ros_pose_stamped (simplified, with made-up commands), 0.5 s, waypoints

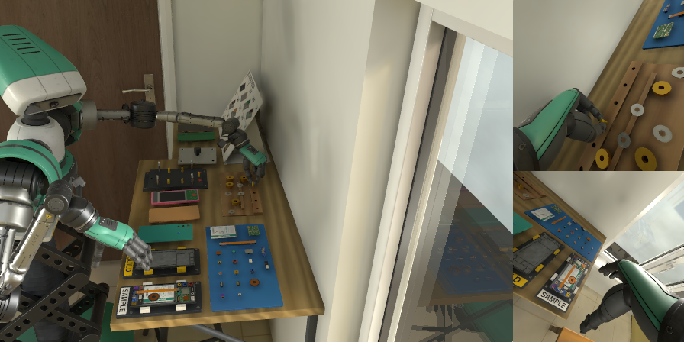R 322 -435 1029, 0 0 -100, 100 0 0, 96, tips 15 -12 123, 21 106 124, 4 106 125, -13 107 122, -28 104 102. L 718 156 883, 0 -1 -100, -82 57 -1, 0, tips 15 -37 124, 16 -55 126, 7 -44 68, -10 -40 61, -21 -40 54. Base. Camera 495 -1339 1761, 13 87 -48, 99 -14 3
right_pose: {position: {x: 0.3222, y: -0.4349, z: 1.0285}, orientation: {x: 0.707, y: 0.707, z: 0.001, w: 0.001}}
right_gripper: {position: 0.0960}
right_thumb: {thumb_x: 0.0149, thumb_y: -0.0120, thumb_z: 0.1231}
right_index: {index_x: 0.0211, index_y: 0.1056, index_z: 0.1242}
right_middle: {middle_x: 0.0039, middle_y: 0.1063, middle_z: 0.1253}
right_ring: {ring_x: -0.0125, ring_y: 0.1067, ring_z: 0.1216}
right_little: {little_x: -0.0281, little_y: 0.1044, little_z: 0.1022}
left_pose: {position: {x: 0.7184, y: 0.1560, z: 0.8828}, orientation: {x: -0.465, y: 0.885, z: -0.004, w: 0.000}}
left_gripper: {position: 0.0000}
left_thumb: {thumb_x: 0.0149, thumb_y: -0.0373, thumb_z: 0.1239}
left_index: {index_x: 0.0163, index_y: -0.0545, index_z: 0.1258}
left_middle: {middle_x: 0.0067, middle_y: -0.0438, middle_z: 0.0680}
left_ring: {ring_x: -0.0096, ring_y: -0.0401, ring_z: 0.0605}
left_little: {little_x: -0.0207, little_y: -0.0401, little_z: 0.0544}
base: {forward: 0.0000, left: 0.0000, turn_left: 0.000}

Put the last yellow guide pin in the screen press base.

right_pose: {position: {x: 0.3224, y: -0.4351, z: 1.0282}, orientation: {x: 0.707, y: 0.707, z: 0.000, w: 0.000}}
left_pose: {position: {x: 0.7089, y: 0.1571, z: 0.9394}, orientation: {x: -0.465, y: 0.885, z: -0.004, w: 0.003}}
left_thumb: {thumb_x: 0.0160, thumb_y: -0.0468, thumb_z: 0.1214}
left_index: {index_x: 0.0182, index_y: -0.0435, index_z: 0.1218}
left_middle: {middle_x: 0.0067, middle_y: -0.0438, middle_z: 0.0637}
left_ring: {ring_x: -0.0096, ring_y: -0.0411, ring_z: 0.0575}
left_little: {little_x: -0.0212, little_y: -0.0412, little_z: 0.0516}
base: {forward: 0.0000, left: 0.0003, turn_left: 0.000}
